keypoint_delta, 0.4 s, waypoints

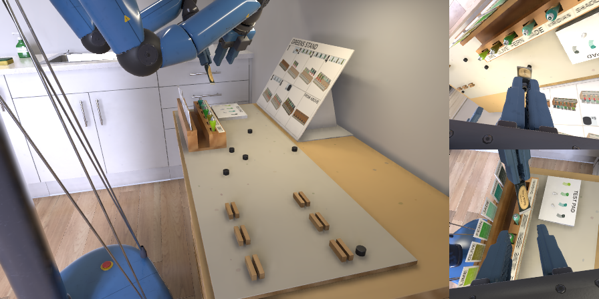R -7 144 937, -36 77 53, 83 0 56, 35. L -69 163 1033, 27 87 -42, 56 22 80, 8. Base. Camera 387, -1 43 90, 100 3 0

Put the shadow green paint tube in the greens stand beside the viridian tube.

R499500500502501499502500500 L485527542448523543479526549 B501501500
